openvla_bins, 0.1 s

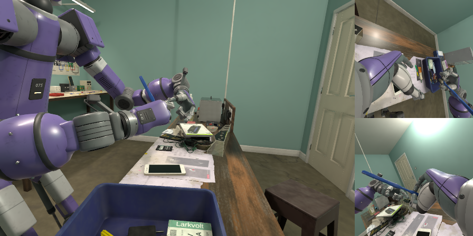R -48 -8 563, 15 11 98, 90 -41 -9, 0, tips 17 37 106, 19 59 108, 6 45 62, -10 43 56. L -3 -25 694, -52 40 -75, -73 -66 16, 57, tips 15 2 124, 15 -96 126, 6 -43 74, -10 -40 66. Base. Camera 329, 5 -98 -20

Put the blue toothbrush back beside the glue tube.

131 126 126 136 129 128 1 128 128 128 128 128 128 128 128 128 128 128 128 128 126 128 126 115 136 152 128 128 128 128 128 128 128 128 128 128 128 128 128 128 128
